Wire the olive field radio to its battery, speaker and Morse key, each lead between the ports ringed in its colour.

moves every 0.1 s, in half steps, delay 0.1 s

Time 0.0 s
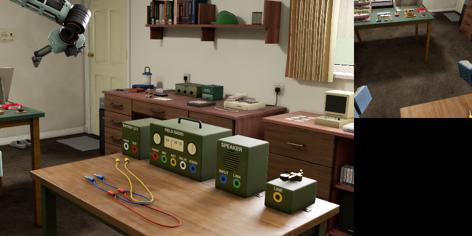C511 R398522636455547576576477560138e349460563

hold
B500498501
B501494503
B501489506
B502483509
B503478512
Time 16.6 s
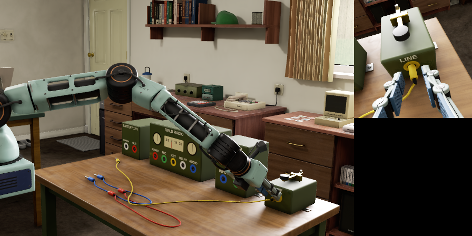C511 R577614566559560553567500426032e465533563

R439482529500484500500e483466530
R430490553499480502500e478466537
R422496570499478502500e474466544
R420498575500480500500e474468544
R419500577500480500500e471470545
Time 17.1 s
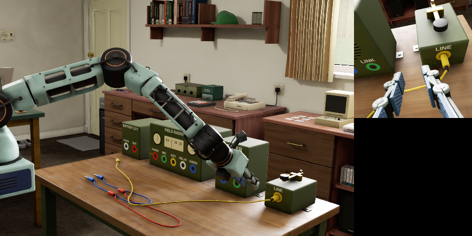C511 R560610575551561561577500436032e460523572

R418500579501478503500e470474542
R420500580501478503500e469476540
R422502576499478502500e467476539
R420502575499478502500e464476540
R420500575499480502500e466478537
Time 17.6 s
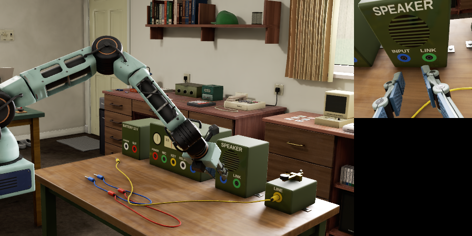C511 R538609596539561569587500452032e451515584

R419500577500480500500e464478536
R422500576500480500500e464482534
R422500574501478503500e463484531
R423500572499478502500e462484529
R420500573500480500500e460482528
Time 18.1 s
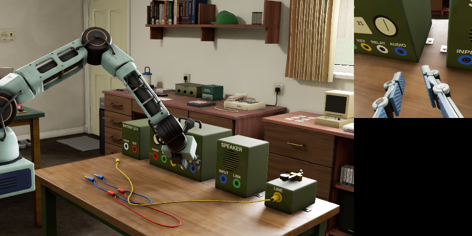C511 R516610616525561575595500469032e440509594

R420500575500480500500e459484530
R420500575499480502500e460486528
R422500574499480502500e459488526
R422500574500480500500e460488524
R420500575500480500500e460490524
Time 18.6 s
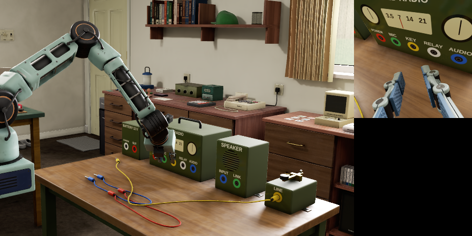C511 R494610636511562578599500487032e428504602

R420500573500480500500e460492522
R420500573500480500500e458494521
R423500572499480502500e459494519
R420502573499480502500e461498520
R420508573500480500500e463502521
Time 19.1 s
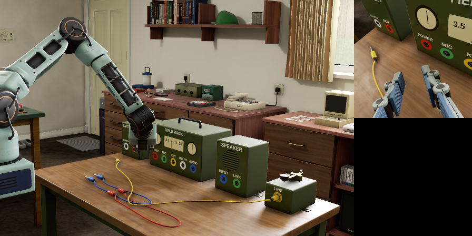C511 R472610657496562578600500506032e417501608

R423514572500480500500e468510523
R432524565500480500500e477520523
R440530555500480500500e485528524
R457528538500482500500
R472522524502484501500
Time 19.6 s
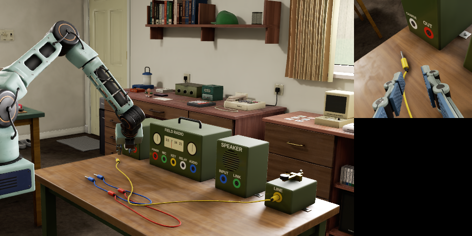C511 R453615675481562576597500524032e409505614

R488516510502490501500
R497508503500494500500
R500502500
hold
hold
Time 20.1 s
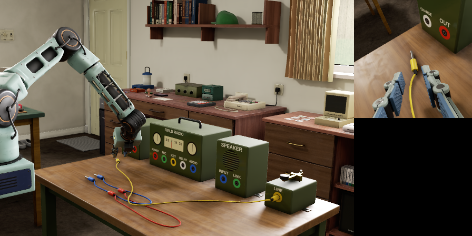C511 R449618678474562574594500533032e410509616

hold
R497500508
R493502519
R489510536500502500500
R486520550
R486528546e487528519
